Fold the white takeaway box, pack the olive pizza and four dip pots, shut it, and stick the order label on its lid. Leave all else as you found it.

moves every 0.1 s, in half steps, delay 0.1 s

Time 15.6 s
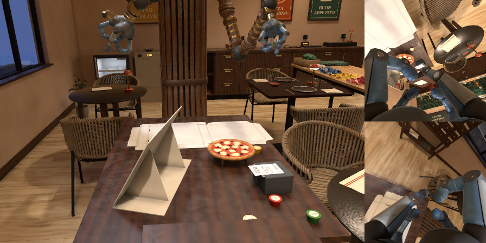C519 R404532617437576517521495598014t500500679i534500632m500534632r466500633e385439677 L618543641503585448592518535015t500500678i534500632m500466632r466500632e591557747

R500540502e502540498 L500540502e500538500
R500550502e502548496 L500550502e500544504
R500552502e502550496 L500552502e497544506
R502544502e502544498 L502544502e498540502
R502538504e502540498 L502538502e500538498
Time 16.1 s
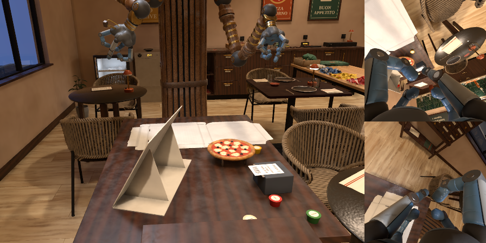C519 R404544617437576518521494598014t500500679i534500632m500534632r466500633e385451677 L618555641503585448592518535015t500500678i534500632m500466632r466500632e590568748

R502538504e502540498 L502540504e500540498
R500538502e502542498 L500540504e500540498
R500538502e502540498 L500538502e502540498
R500538502e502540498 L502538502e502538496
R502530504e502536500 L502532502e503536492
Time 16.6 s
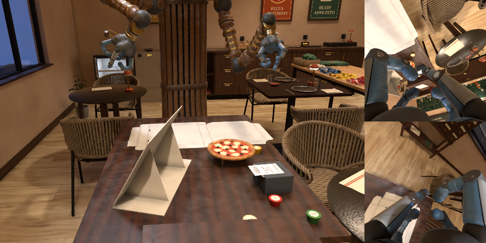C519 R404554617437576518521495598014t500500679i534500632m500534632r466500633e385461677 L618565641503585448592518535015t500500678i534500632m500466632r466500632e590579748

R502516502 L500516502e503522492
R500504502
hold
hold
hold
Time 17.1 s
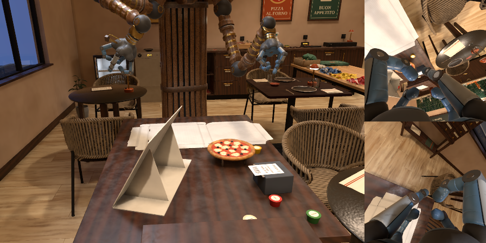C519 R404557617437576517521495598014t500500679i534500632m500534632r466500633e385464677 L618568641503585448592518535015t500500678i534500632m500466632r466500632e591582747

hold
hold
R506502503
R512504501500498498500
R518506500498496498500
R526508499498496498500
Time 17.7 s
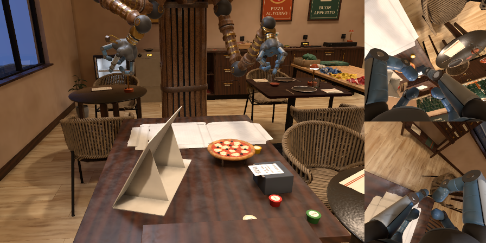C519 R405558617437576517520494598014t500500679i534500632m500534632r466500633e386464677 L618568641503585448592518535015t500500678i534500632m500466632r466500632e591582747

R532508498498496496500e507522491
R539510496498494496500e509526489
R545514495499494494500e513522487
R553514496499492494500e516524486
R559514497497492492500e516528486
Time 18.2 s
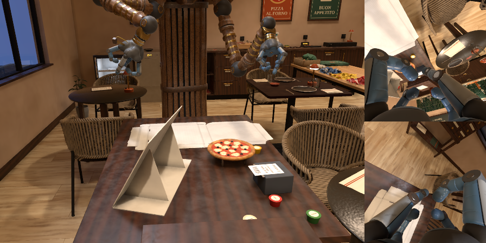C519 R416561615440579513515495599014t500500679i534500632m500534632r466500633e389470674 L618568641503585448592518535015t500500678i534500632m500466632r466500632e591582747

R565516497497490492500e516534486
R569516496497490492500e520536484
R575516498497490490500e520540484
R581516499497490488500e524544483
R586516502495490487500e526544483
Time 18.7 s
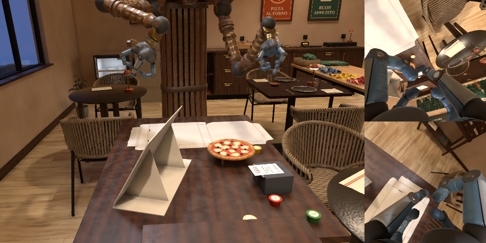C519 R435565614446584506505496600014t500500679i534500632m500534632r466500633e394480670 L618568641503585448592518535015t500500678i534500632m500466632r466500632e591582747

R590518504495488487500e528548485 Le500502500
R594514505496488485500e532548483
R596512507496488485500e530552487
R597510511496490483500e536554486
R599510513496490483500e538556488
